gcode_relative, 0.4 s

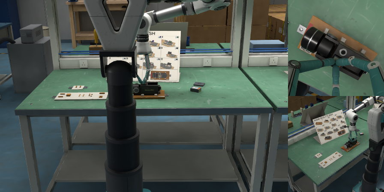R 352 -64 880, 0 0 -100, 5 -100 0, 2, tips 0 -10 198, 5 3 197, -6 3 197. Base. Camera -1212 -199 1398, 93 8 -35, 8 -100 -2

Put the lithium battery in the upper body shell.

G91 G1 X23.9 Y-68.5 Z34.9 A0.2 B0.1 C-7.2 S54.0
M100 (thumb) 0.0 -27.3 2.2
M100 (index) 24.1 13.4 3.0
M100 (middle) -24.9 14.6 3.1
